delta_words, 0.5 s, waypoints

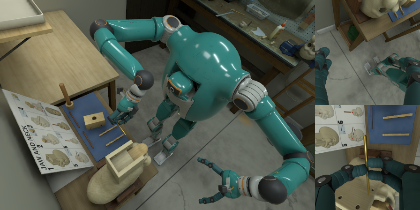R -50 630 335, -37 89 -29, 68 46 57, 0, tips 0 -9 130, 12 7 131, -12 7 131. L 312 654 129, -54 80 24, -8 -33 94, 126, tips 0 75 145, 12 -74 147, -12 -74 147. Base. Camera 1620, 16 80 57, 98 -20 0

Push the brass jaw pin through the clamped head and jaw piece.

R right 8 up 5 near 7 tipaway 0t500508495i500493496m500493496 L right 0 B500500500
